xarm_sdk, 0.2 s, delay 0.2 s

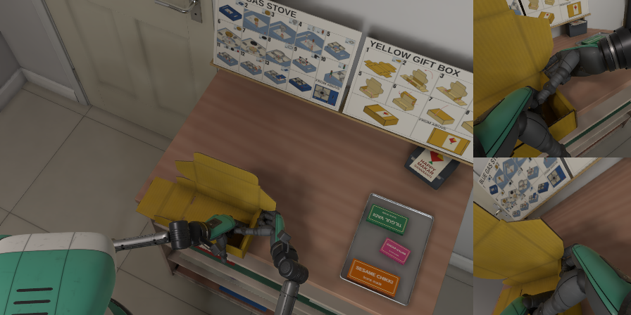R 526 -154 70, 4 95 -30, 97 -11 -22, 69, tips 15 -12 123, 16 98 126, 6 44 72, -10 40 66, -22 39 60. L 455 -146 20, -1 -40 -92, -99 14 -5, 73, tips 14 13 123, 10 -108 122, 6 -44 75, -10 -40 66, -22 -39 59. Base. Camera -6 -404 1437, 44 23 -87, 45 -89 -2
right.set_servo_cartesian([526.1, -153.6, 69.9, -143.9, -68.1, 49.6])
right.set_gripper_position(607)
right.move_thumb(14.6, -12.3, 122.9)
right.move_index(15.5, 98.3, 125.6)
right.move_middle(6.5, 44.2, 71.6)
right.move_ring(-9.9, 40.1, 66.3)
right.move_little(-21.7, 38.9, 59.6)
left.set_servo_cartesian([455.0, -146.3, 19.9, -176.9, -23.3, -99.4])
left.set_gripper_position(648)
left.move_thumb(14.1, 12.7, 122.8)
left.move_index(10.0, -107.5, 122.2)
left.move_middle(6.3, -43.6, 74.7)
left.move_ring(-9.7, -39.8, 65.7)
left.move_little(-21.6, -39.1, 59.2)
base.move(0.0, 0.0, 0.0)

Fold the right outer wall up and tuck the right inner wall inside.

right.set_servo_cartesian([523.6, -146.7, 66.6, -143.4, -68.3, 49.5])
right.set_gripper_position(582)
right.move_thumb(14.8, -12.2, 122.9)
right.move_index(14.5, 92.6, 126.6)
right.move_middle(5.5, 44.1, 75.0)
right.move_ring(-9.7, 40.4, 66.7)
right.move_little(-21.5, 39.6, 59.6)
left.set_servo_cartesian([454.2, -157.6, 19.9, -177.5, -23.7, -100.9])
left.set_gripper_position(502)
left.move_thumb(14.6, 9.7, 124.1)
left.move_index(18.6, -102.1, 125.3)
left.move_middle(6.1, -42.9, 74.2)
left.move_ring(-9.8, -40.1, 65.0)
left.move_little(-21.2, -38.3, 58.6)
base.move(0.0, -0.2, 0.0)
